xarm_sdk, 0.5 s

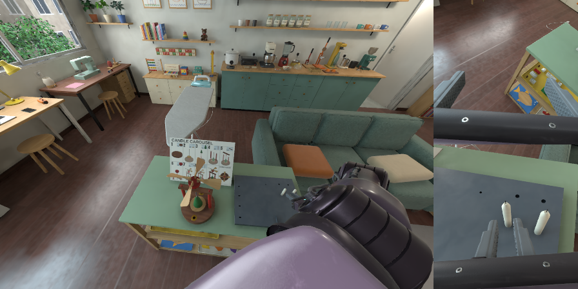R 227 -620 96, 76 -25 -60, -32 -95 0, 20. L 240 397 347, 83 -2 -56, 7 -99 13, 110. Base. Head -34 43. Camera 135 -32 874, 60 -42 -69, -56 -83 1
right.set_servo_cartesian([227.3, -620.1, 95.5, -179.7, -53.0, -18.7])
right.set_gripper_position(156)
left.set_servo_cartesian([239.8, 397.1, 346.7, 166.6, -55.1, 14.9])
left.set_gripper_position(850)
base.move(0.0, 0.0, 0.0)
head.move(-34.2, 43.1)

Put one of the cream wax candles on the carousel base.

right.set_servo_cartesian([256.5, -632.0, 73.1, -179.8, -52.9, -18.6])
right.set_gripper_position(249)
left.set_servo_cartesian([239.8, 397.1, 346.7, 166.7, -55.1, 14.9])
base.move(0.0, 0.1, 0.0)
head.move(-34.0, 43.1)
